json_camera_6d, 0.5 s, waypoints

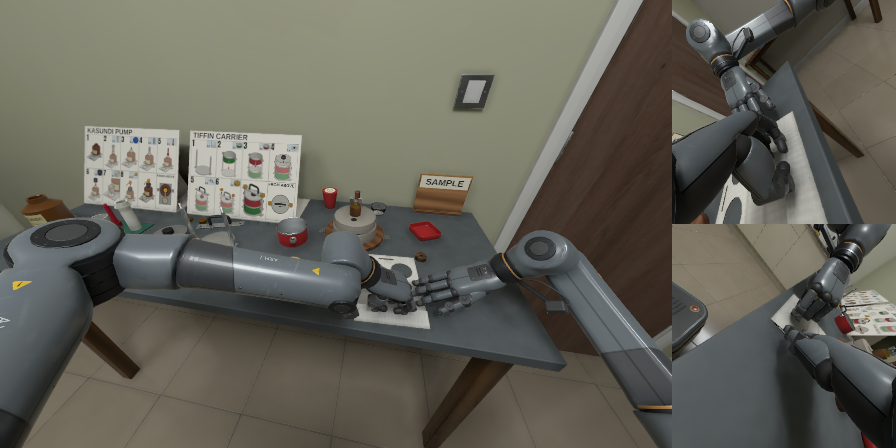R 295 197 553, 5 71 70, -99 -5 12, 26, tips 58 103 74, 33 140 99, 6 150 105, -22 143 99. L 125 201 528, 4 73 69, -100 7 -1, 3, tips 18 -33 107, 25 -61 109, 6 -44 75, -13 -40 67. Base. Camera 467, 0 -83 -56
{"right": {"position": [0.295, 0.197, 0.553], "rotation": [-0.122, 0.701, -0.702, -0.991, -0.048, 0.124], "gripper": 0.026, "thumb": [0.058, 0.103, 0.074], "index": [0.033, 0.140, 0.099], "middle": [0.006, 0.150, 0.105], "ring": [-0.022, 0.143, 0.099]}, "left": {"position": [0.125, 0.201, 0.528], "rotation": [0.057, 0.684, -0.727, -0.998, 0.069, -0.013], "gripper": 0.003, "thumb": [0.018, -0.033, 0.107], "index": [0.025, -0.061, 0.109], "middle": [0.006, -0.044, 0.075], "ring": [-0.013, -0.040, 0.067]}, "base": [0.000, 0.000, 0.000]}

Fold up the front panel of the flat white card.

{"right": {"position": [0.297, 0.198, 0.554], "rotation": [-0.113, 0.699, -0.706, -0.990, -0.015, 0.143], "gripper": 0.023, "thumb": [0.058, 0.103, 0.074], "index": [0.033, 0.139, 0.100], "middle": [0.006, 0.145, 0.109], "ring": [-0.022, 0.145, 0.095]}, "left": {"position": [0.128, 0.187, 0.537], "rotation": [0.057, 0.684, -0.727, -0.998, 0.068, -0.013], "gripper": 0.022, "thumb": [0.017, -0.017, 0.109], "index": [0.026, -0.069, 0.109], "middle": [0.006, -0.044, 0.075], "ring": [-0.013, -0.040, 0.067]}, "base": [0.000, 0.000, 0.000]}
